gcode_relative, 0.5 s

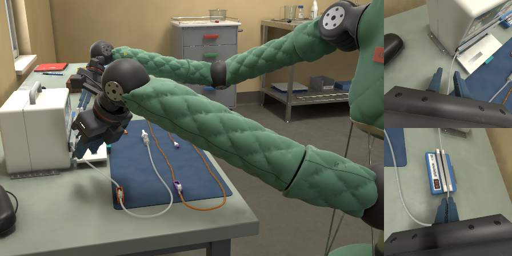R 821 -686 29, 53 35 -77, 85 -27 45, 3. L 955 -180 72, 25 -58 -78, -92 -39 0, 28. Camera 1168 621 387, -48 -81 -32, -86 51 -1

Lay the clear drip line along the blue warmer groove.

T1 G91 G1 X0.0 Y0.0 Z-7.5 A0.1 B0.0 C0.0 S6.2
T2 G91 G1 X0.0 Y-0.1 Z0.0
